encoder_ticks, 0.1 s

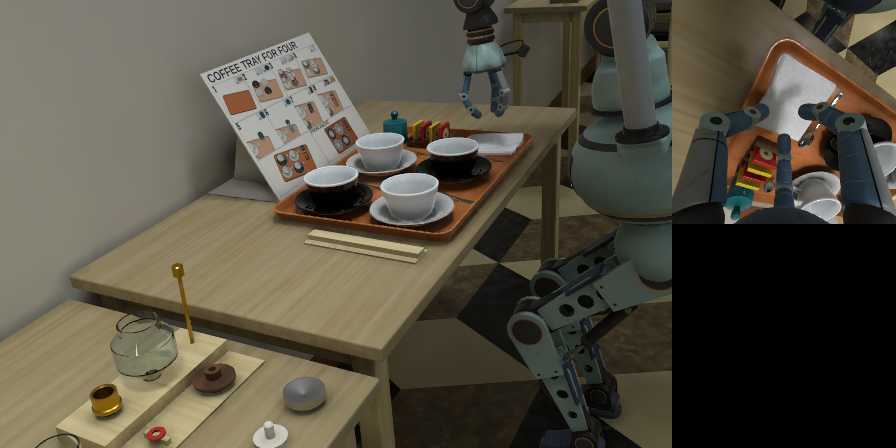R joints 0 1 143 5 33 -94, 224 14 849, -13 5 -99, 1 100 5, 39, tips 0 -28 147, 24 14 146, -24 14 146. Torso joints 190. Base. Camera -274 1496 1305, 49 -77 -41, -86 -49 -11
2047,2060,3676,2110,2423,974,39,0,-28,147,24,14,146,-24,14,146,190,0,0,2048

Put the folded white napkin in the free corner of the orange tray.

2095,2016,3679,2095,2447,941,75,0,-45,147,40,23,146,-40,22,146,190,0,0,2048
